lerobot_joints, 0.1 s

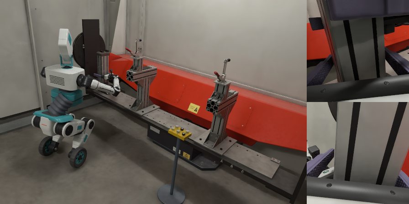R joints 57 30 -53 74 -40 48 -79, 598 18 223, 17 98 1, 98 -17 0, 128. L joints 52 30 -75 93 -53 -15 -70, 619 -55 133, 70 -72 2, -72 -70 0, 128. Torso joints 40. Base. Camera -1538 -1502 1043, 85 33 -41, 39 -92 7
{"right_j1.pos": 57.4, "right_j2.pos": 30.1, "right_j3.pos": -53.0, "right_j4.pos": 74.4, "right_j5.pos": -39.7, "right_j6.pos": 47.9, "right_j7.pos": -78.9, "right_grip.pos": 100, "left_j1.pos": 52.3, "left_j2.pos": 30.1, "left_j3.pos": -75.4, "left_j4.pos": 93.2, "left_j5.pos": -52.9, "left_j6.pos": -15.1, "left_j7.pos": -69.6, "left_grip.pos": 100, "t1.pos": 40.0, "forward.pos": 0.0, "left.pos": 0.0, "turn_left.pos": 0.0}

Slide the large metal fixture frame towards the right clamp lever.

{"right_j1.pos": 56.5, "right_j2.pos": 31.0, "right_j3.pos": -52.8, "right_j4.pos": 79.0, "right_j5.pos": -39.7, "right_j6.pos": 47.9, "right_j7.pos": -79.5, "right_grip.pos": 100, "left_j1.pos": 53.0, "left_j2.pos": 30.0, "left_j3.pos": -77.4, "left_j4.pos": 96.4, "left_j5.pos": -52.9, "left_j6.pos": -15.5, "left_j7.pos": -71.4, "left_grip.pos": 100, "t1.pos": 40.5, "forward.pos": -0.1, "left.pos": 0.0, "turn_left.pos": 0.0}
